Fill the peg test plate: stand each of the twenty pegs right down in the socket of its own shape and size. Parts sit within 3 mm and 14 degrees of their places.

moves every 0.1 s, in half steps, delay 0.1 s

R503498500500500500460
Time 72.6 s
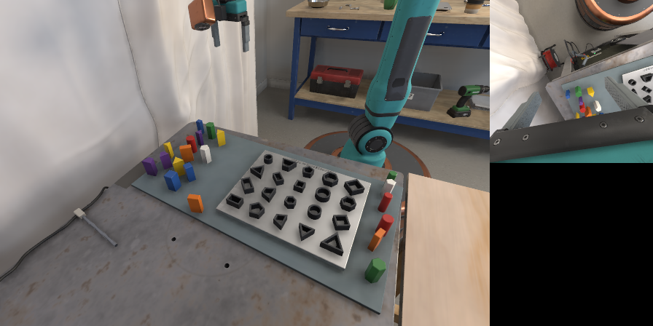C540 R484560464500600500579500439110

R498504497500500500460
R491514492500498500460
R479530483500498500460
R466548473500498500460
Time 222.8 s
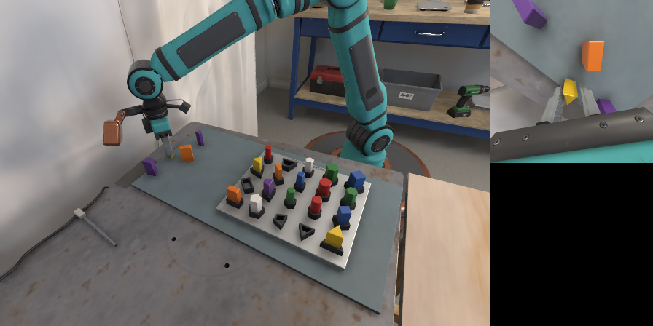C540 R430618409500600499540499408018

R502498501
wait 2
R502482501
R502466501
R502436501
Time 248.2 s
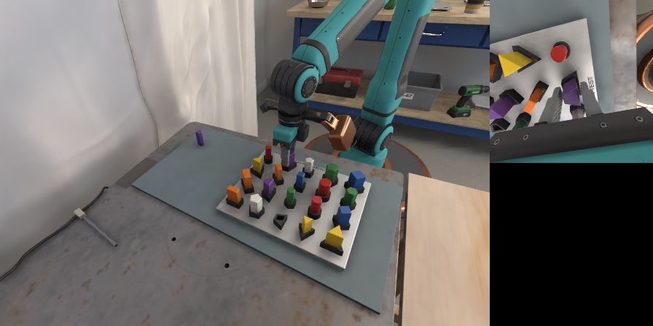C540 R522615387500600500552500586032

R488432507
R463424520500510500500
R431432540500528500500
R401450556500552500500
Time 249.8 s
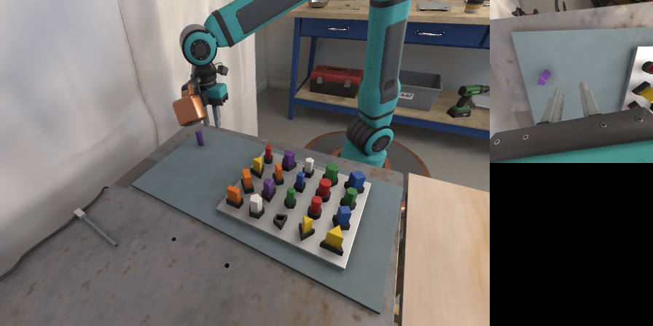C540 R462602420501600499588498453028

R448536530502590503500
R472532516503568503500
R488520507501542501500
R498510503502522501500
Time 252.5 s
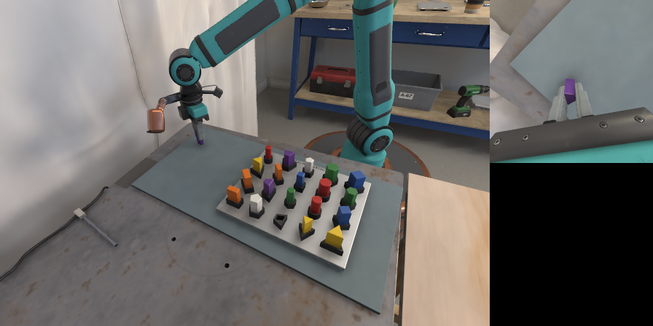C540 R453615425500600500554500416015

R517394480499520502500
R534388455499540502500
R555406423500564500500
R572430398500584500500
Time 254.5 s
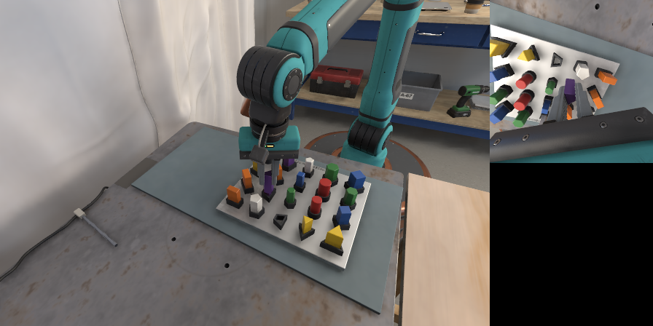C540 R508599344499600500401499517015

R530564460498582498500
R515552481497554499500
R506534495500528500500
R502518499500512500500
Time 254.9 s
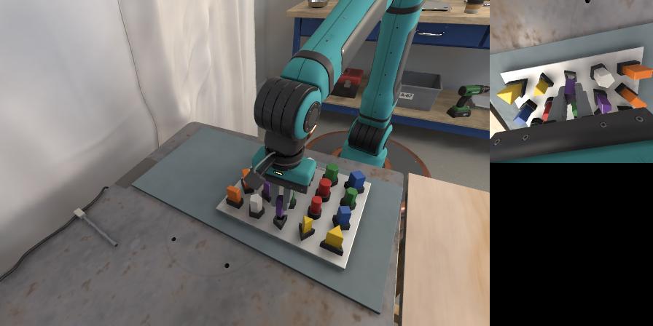C540 R511607339499600500414499550015

hold
hold
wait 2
R500504504
R500508504501500497500
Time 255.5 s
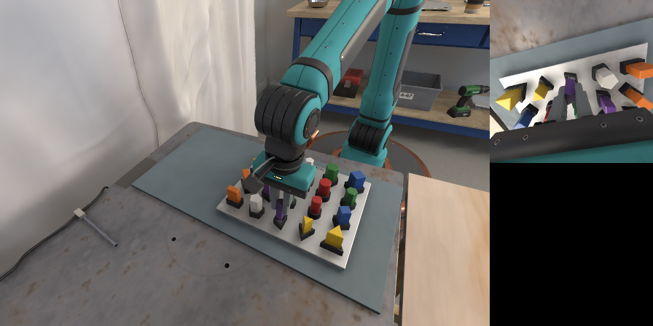C540 R511609339499600500415499552015

R500514504
R501516502
R501520502
R501524502
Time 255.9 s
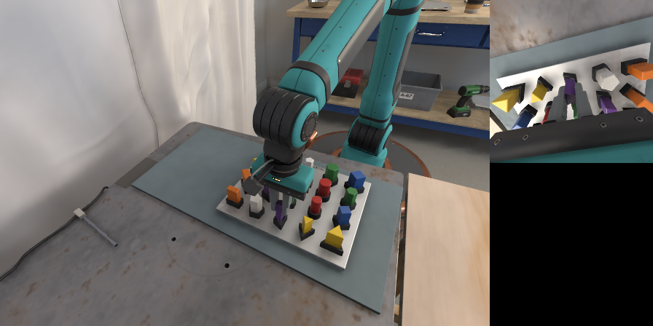C540 R511611339501600501415500552015

R501524502
R501522502
hold
hold
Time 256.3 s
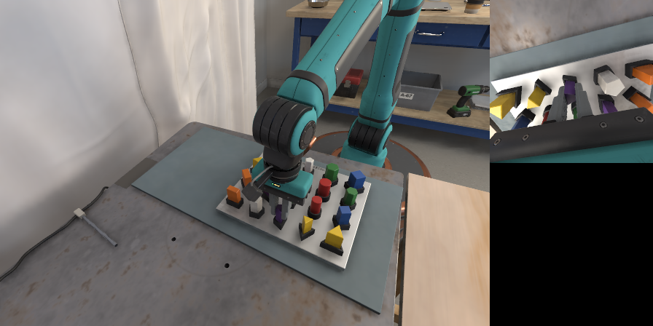C540 R511615339501600500415500552015

hold
hold
hold
R501500502500500500514
R501500502500500500513
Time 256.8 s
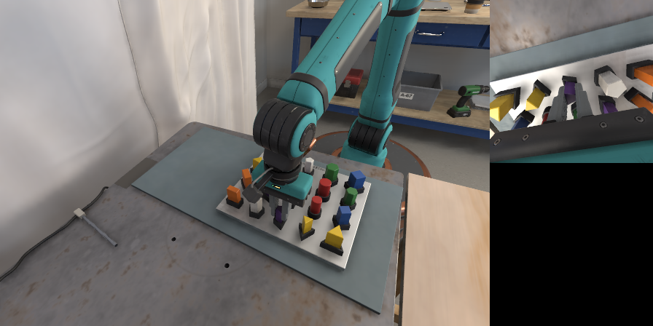C540 R511615340500600500415500552020

hold
hold
R501488502
R501472502
R500448500
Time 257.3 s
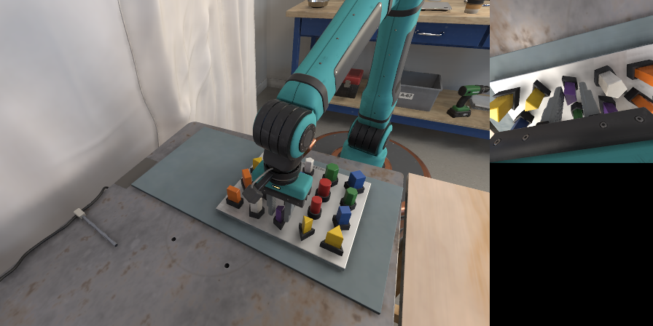C540 R511615340501600500415500552028

R503424501
R506400506
R513376513
R524364528
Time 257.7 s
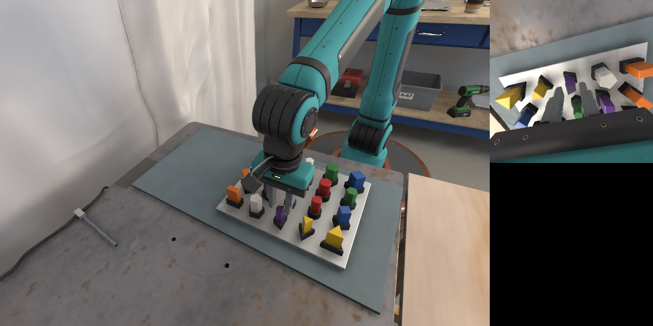C540 R511604340500600500415500552028

R537358541
R546366552500500500540
R551380558500500500540
R548404555500500500540
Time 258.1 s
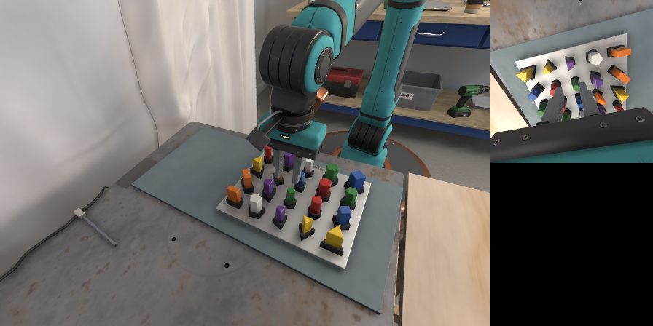C540 R516584345500600500415500552044

R540428546500500500540
R528452534500500500537
hold
R509486511
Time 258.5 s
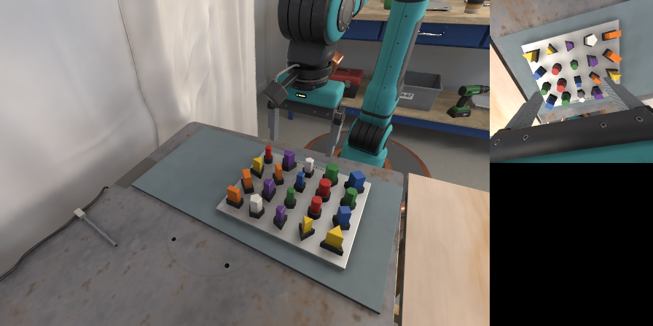C540 R522573352500600500415500552110

hold
hold
hold
hold
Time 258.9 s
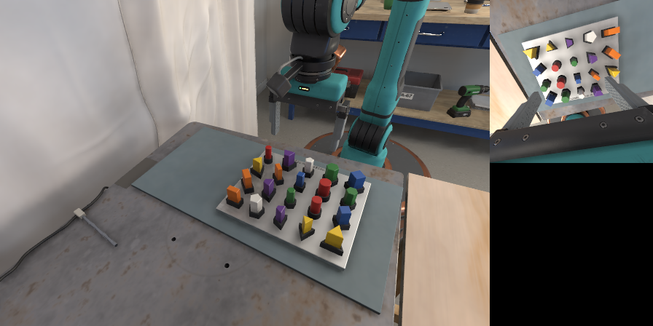C540 R523572353500600500415500552110

hold
hold
hold
hold
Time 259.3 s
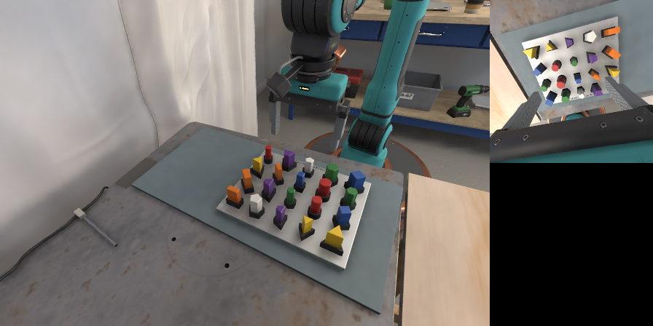C540 R523572353500600500415500552110

hold
hold
hold
hold
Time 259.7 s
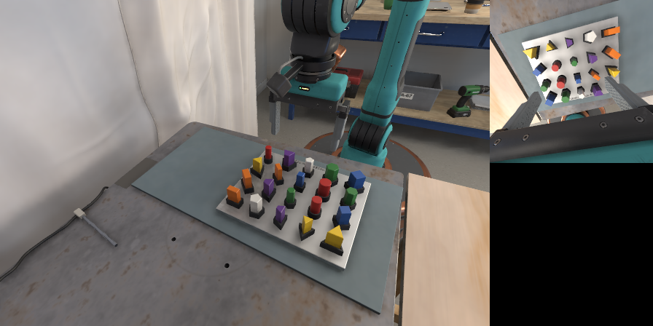C540 R523572353500600500415500552110

done
